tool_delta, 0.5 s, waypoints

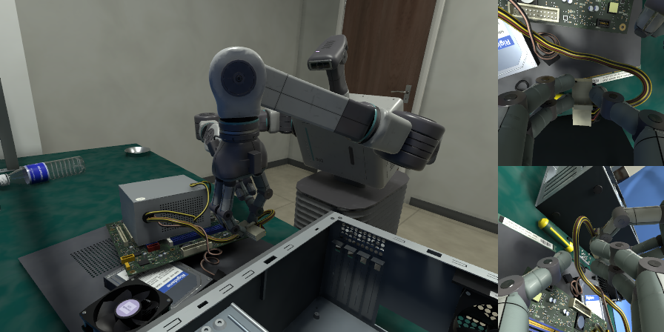R 11 235 518, 32 27 -91, -35 -86 -38, 18, tips 0 -18 146, 12 17 146, -12 17 147. L 3 238 425, 9 99 5, 79 -10 61, 14, tips 0 17 144, 12 -14 146, -12 -13 146. Camera 355, 2 31 95, 100 -5 0

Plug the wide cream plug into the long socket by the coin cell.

R499501503500501501499t500500500i500499500m500500500 L500500495498500498486t500475487i500519492m500519491
